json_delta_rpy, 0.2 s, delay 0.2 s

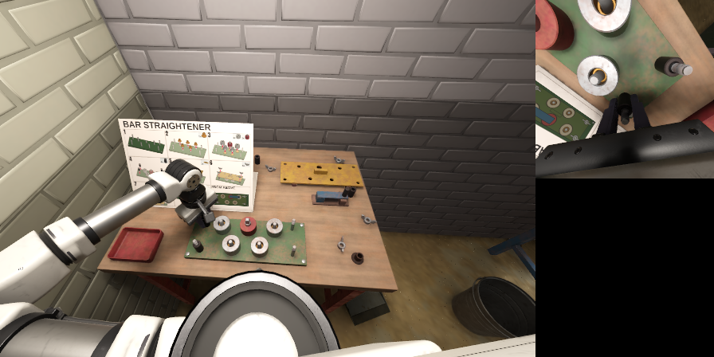R 592 149 41, 0 0 -100, -72 69 0, 22. Base. Camera 246 -10 629, 64 -9 -76, -13 -99 0

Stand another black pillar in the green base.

{"arm": {"position": {"x": 0.1, "y": 0.2, "z": 1.9}, "grip": 0.32}}
